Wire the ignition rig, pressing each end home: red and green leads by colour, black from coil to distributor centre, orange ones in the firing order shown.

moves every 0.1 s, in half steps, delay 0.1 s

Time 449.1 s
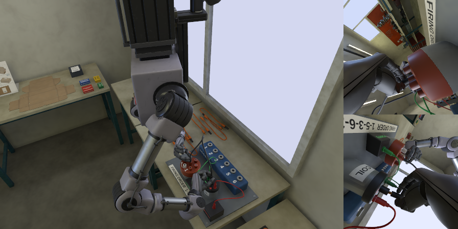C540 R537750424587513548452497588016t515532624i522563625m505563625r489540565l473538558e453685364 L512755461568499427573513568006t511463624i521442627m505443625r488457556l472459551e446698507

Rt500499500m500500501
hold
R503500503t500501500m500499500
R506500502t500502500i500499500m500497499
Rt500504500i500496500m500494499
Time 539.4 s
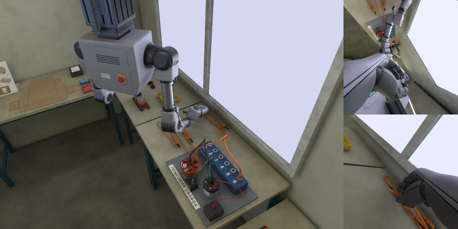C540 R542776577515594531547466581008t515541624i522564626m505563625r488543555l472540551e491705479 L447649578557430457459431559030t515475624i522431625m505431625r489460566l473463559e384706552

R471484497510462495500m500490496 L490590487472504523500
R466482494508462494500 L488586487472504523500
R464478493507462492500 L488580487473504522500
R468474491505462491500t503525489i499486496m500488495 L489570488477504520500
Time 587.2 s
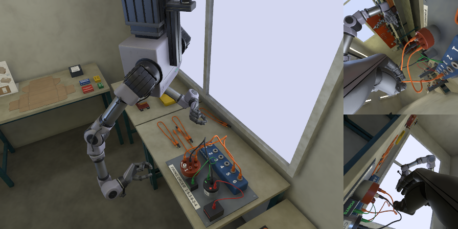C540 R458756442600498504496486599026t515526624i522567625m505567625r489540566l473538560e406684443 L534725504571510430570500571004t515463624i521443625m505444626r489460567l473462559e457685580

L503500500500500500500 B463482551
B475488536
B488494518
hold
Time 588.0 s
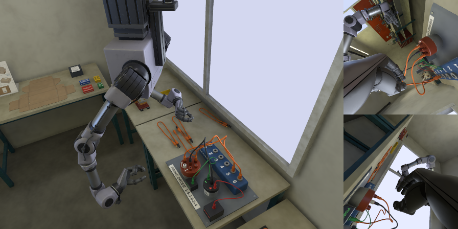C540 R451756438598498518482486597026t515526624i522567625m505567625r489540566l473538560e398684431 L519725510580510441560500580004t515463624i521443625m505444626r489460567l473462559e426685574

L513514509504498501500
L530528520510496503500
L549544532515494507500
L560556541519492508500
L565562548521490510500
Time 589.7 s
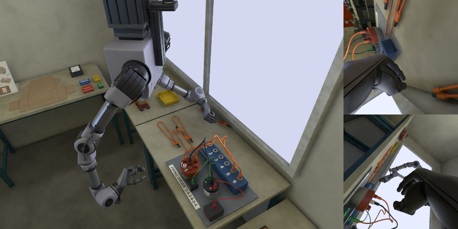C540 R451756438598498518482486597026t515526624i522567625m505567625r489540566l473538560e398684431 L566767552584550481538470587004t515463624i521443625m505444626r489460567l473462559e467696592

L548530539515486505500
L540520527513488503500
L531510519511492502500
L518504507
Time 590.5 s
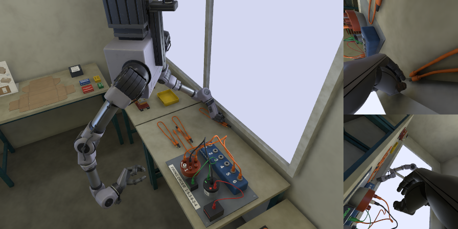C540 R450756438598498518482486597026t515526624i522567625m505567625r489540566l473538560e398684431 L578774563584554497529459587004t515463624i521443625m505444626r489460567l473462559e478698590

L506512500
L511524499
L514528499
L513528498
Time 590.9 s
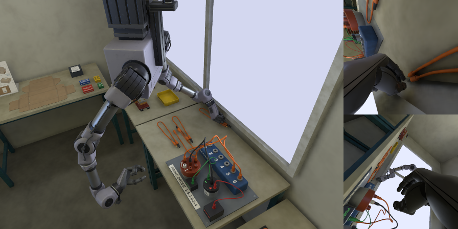C540 R451756438598498518482486597026t515526624i522567625m505567625r489540566l473538560e398684431 L580777563584554497529459587004t515463624i521443625m505444626r489460567l473462559e480699589

L511526499
L510522498
L507516501
L506512500
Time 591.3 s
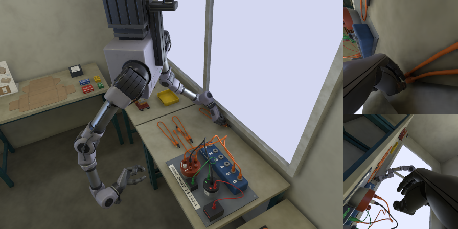C540 R451756438598498518482486597026t515526624i522567625m505567625r489540566l473538560e398684431 L582782562584554497529460587004t515463624i521443625m505444626r489460567l473462559e484701585

L497510497
L487510494
L474512488
L462514486i501494502
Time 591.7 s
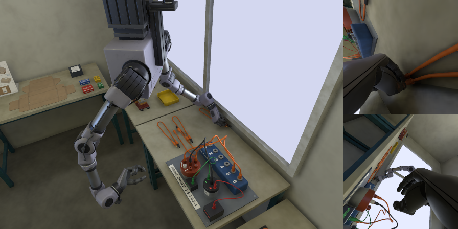C540 R451756438598498518482486597026t515526624i522567625m505567625r489540566l473538560e398684431 L582783561584554497529460587002t515463624i521448623m505444626r489460567l473462559e485701583

L452514480i501492503
L447512478i501489504
L448502474i500498501
L450500475i500502499
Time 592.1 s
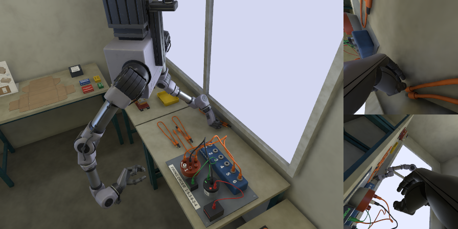C540 R450756438598498518482486597026t515526624i522567625m505567625r489540566l473538560e398684431 L572785557584554497529460587006t515463624i522440626m505444626r489460567l473462559e478702582

L450500475
L451500474
L456500478
L460500482
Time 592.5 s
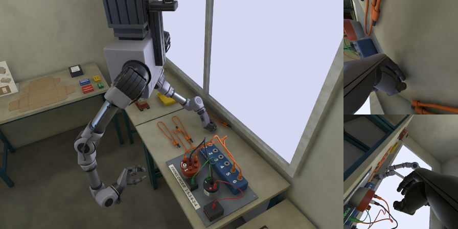C540 R451756438598498518482486597026t515526624i522567625m505567625r489540566l473538560e398684431 L562785552584554497529459587004t515463624i521443625m505444626r489460567l473462559e468701581

L469500484
L472498487
L475480492
L474464499
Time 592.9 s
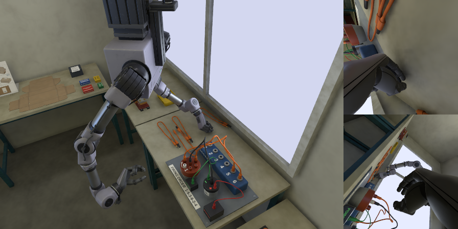C540 R451756438598498518482486597026t515526624i522567625m505567625r489540566l473538560e398684431 L556785549584554497529459587004t515463624i521443625m505444626r489460567l473462559e462700580

L475452502
L477454502
L484470500
hold
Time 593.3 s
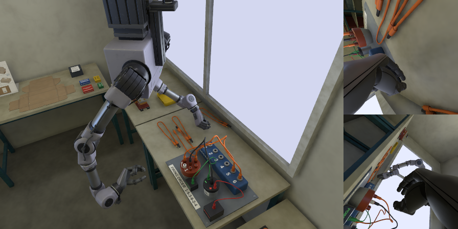C540 R450756438598498518482486597026t515526624i522567625m505567625r489540566l473538560e398684431 L551776549584554497529459587004t515463624i521443625m505444626r489460567l473462559e455696585

hold
hold
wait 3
L502500501
hold
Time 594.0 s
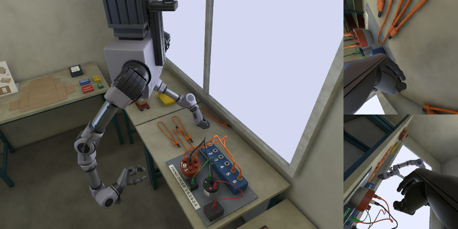C540 R451756438598498518482486597026t515526624i522567625m505567625r489540566l473538560e398684431 L550775549584554497529459587004t515463624i521443625m505444626r489460567l473462559e454696586

L502502501
hold
L500500500
hold
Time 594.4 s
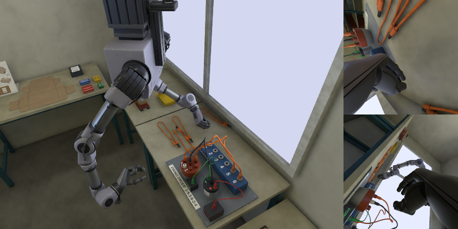C540 R451756438598498518482486597026t515526624i522567625m505567625r489540566l473538560e398684431 L551775549584554497529460587004t515463624i521443625m505444626r489460567l473462559e454696586

L502500510499496502500
L508502528495490506500
L514502549491484508500
L519500569488476511500
L520500581485472514500
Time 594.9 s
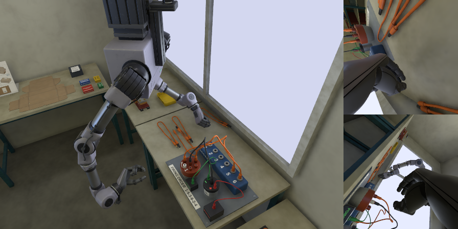C540 R451756438598498518482486597026t515526624i522567625m505567625r489540566l473538560e398684431 L552776554582557500525464590004t515463624i521443625m505444626r489460567l473462559e456695589

L523500590484470515500
L524500592483468514500
L523500593483466514500
L519500577483468514500
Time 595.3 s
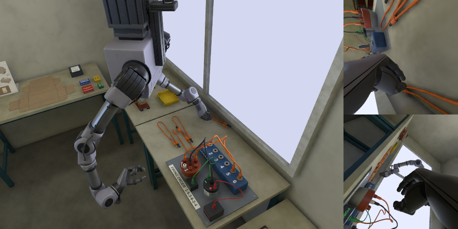C540 R451756438598498518482486597026t515526624i522567625m505567625r489540566l473538560e398684431 L556776572575566509509476597004t515463624i521443625m505444626r489460567l473462559e460692597

L514502554481470513500
L509504529482474508500
L505506510482480506500
L503506500486484504500
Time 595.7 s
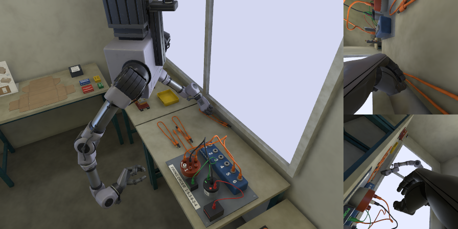C540 R451756438598498518482486597026t515526624i522567625m505567625r489540566l473538560e398684431 L559777585566574515490489599004t515463624i521443625m505444626r489460567l473462559e464690601

L504504498489488504500
L507510501493492502500
L513518503
L519526503
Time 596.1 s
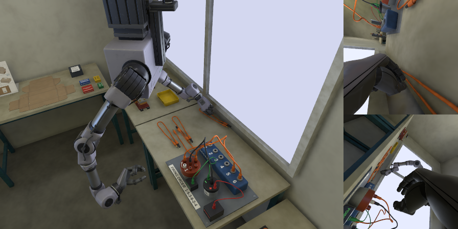C540 R450756438598498518482486597026t515526624i522567625m505567625r489540566l473538560e398684431 L560778585563577514481498598004t515463624i521443625m505444626r489460567l473462559e464692599

L519528503
L514528502
L509524502
L506520502
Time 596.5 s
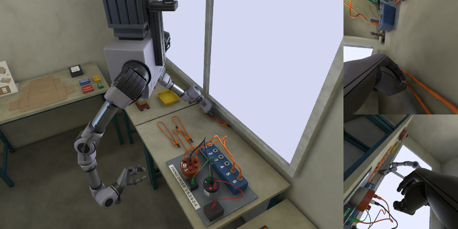C540 R451756438598498518482486597026t515526624i522567625m505567625r489540566l473538560e398684431 L563783586563576514481498598004t515463624i521443625m505444626r489460567l473462559e470695595

L504514501
L500510500
L493508496
L481508494i500499501
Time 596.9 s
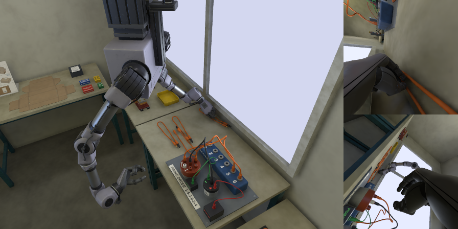C540 R451756438598498518482486597026t515526624i522567625m505567625r489540566l473538560e398684431 L564786586563576514481498598004t515463624i521445624m505444626r489460567l473462559e472697593

L469510487i500498501
L457510482
L452508480i500495502
L449508480i501493503
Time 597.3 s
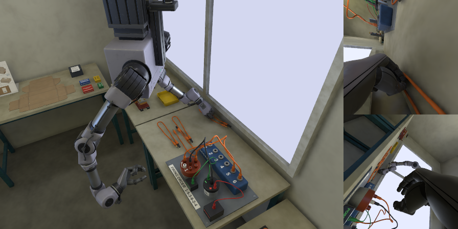C540 R451756438598498518482486597026t515526624i522567625m505567625r489540566l473538560e398684431 L560787584563576514481498598002t515463624i521448624m505444626r489460567l473462559e469696592

L450508478
L449508477i501492503
L447508476i501491503
L447508476i501490503
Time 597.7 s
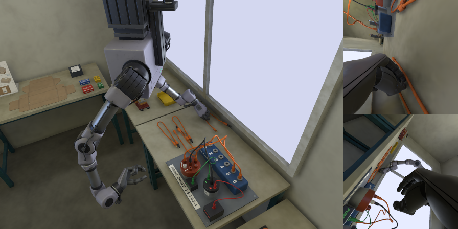C540 R451756438598498518482486597026t515526624i522567625m505567625r489540566l473538560e398684431 L553786580563576514481498598002t515463624i521448624m505444626r489460567l473462559e461695592

L449510477
L449510477i501490502
L450510478i501489502
L455510482
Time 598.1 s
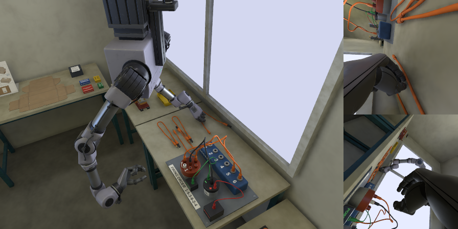C540 R451756438598498518482486597026t515526624i522567625m505567625r489540566l473538560e398684431 L544786575564576514481498598003t515463624i521446625m505444626r489460567l473462559e453694590

L461510485i501489503
L471496488
L485472495
L499450502
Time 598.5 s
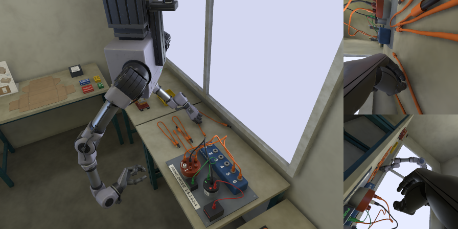C540 R451756438598498518482486597026t515526624i522567625m505567625r489540566l473538560e398684431 L537786572563576514481498598005t515463624i521442626m505444626r489460567l473462559e448692589

L510440506i500504499
L509444505i499508498
L509446505
L507458504i500504499
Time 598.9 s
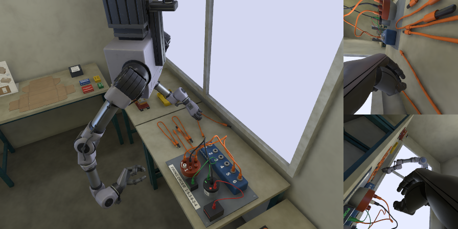C540 R450756438598498518482486597026t515526624i522567625m505567625r489540566l473538560e398684431 L538776573563577514481498598006t515463624i522440626m505444626r489460567l473462559e445686596

hold
L501496498
hold
hold
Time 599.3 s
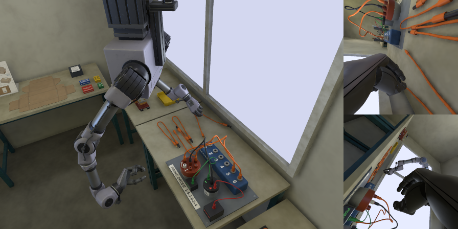C540 R451756438598498518482486597026t515526624i522567625m505567625r489540566l473538560e398684431 L539770573563577514481498598004t515463624i521443625m505444626r489460567l473462559e444683600

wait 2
B500500496
B500500483
B500500466
B500500449
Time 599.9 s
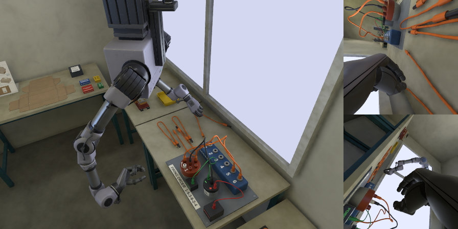C540 R450756438599498516484486598026t515526624i522567625m505567625r489540566l473538560e397684432 L540770572563577513483498598004t515463624i521443625m505444626r489460567l473462559e446683600

B500500437
B500499431
B500499430
B500499435
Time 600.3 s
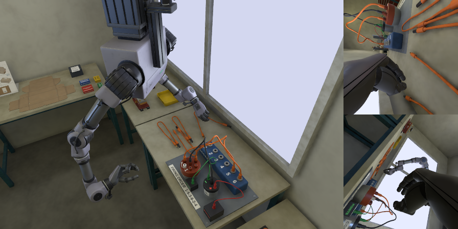C540 R439756440600498500500486599026t515526624i522567625m505567625r489540566l473538560e387684442 L551770557564576503499498600004t515463624i521443625m505444626r489460567l473462559e462683601

B500500447
B500500462
B500500480
hold
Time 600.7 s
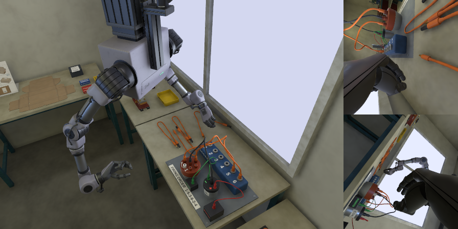C540 R430756444599498484516486598026t515526624i522567625m505567625r489540566l473538560e378684454 L558770542564577492515498599004t515463624i521443625m505444626r489460567l473462559e478683599

hold
hold
hold
hold
